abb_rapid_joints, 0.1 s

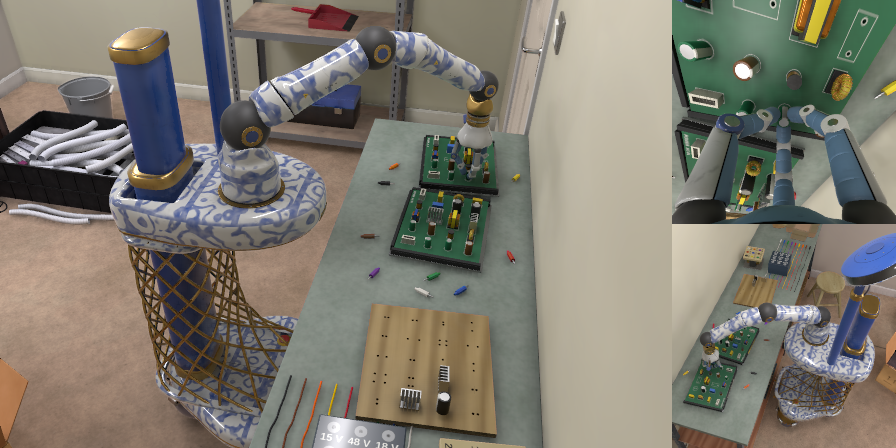R joints -35 60 -5 60 4 60 44, 572 324 51, 0 -2 -100, 97 -24 0, 10, tips 0 -13 146, 12 6 146, -12 6 147. Torso joints 539. Base. Camera 512 -1126 940, -17 78 -61, 98 22 0
MoveAbsJ [-35.1,60.4,-5.1,60.1,4.2,60.3,44.1], vmax, fine, tool0;
g_MoveTo 10.5;
Set_thumb [0.0,-13.5,146.1];
Set_index [11.5,6.3,146.2];
Set_middle [-11.5,6.2,146.5];
Set_torso [538.8];
Set_base [0.0,0.0,0.0];

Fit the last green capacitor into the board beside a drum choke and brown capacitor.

MoveAbsJ [-35.1,60.9,-5.1,60.1,4.3,59.8,44.1], vmax, fine, tool0;
g_MoveTo 0.0;
Set_thumb [0.0,-7.1,143.0];
Set_index [3.0,1.1,141.4];
Set_middle [-2.3,1.0,141.5];
